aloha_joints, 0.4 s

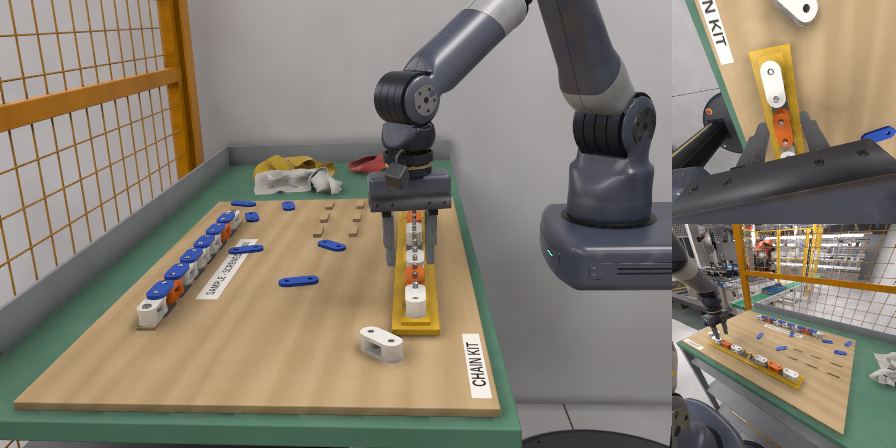R joints -43 40 81 0 59 -55, 417 329 92, 0 0 -100, 99 13 0, 45. Torso joints 505. Base. Camera 398 1256 422, 13 -95 -29, -99 -12 -5
[-0.744, 0.706, 1.413, 0.000, 1.023, -0.961, 0.41, 0.505, 0.000, 0.000, 0.000]

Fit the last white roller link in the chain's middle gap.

[-0.816, 0.834, 1.173, -0.007, 1.130, -1.189, 0.38, 0.505, 0.000, 0.000, 0.000]
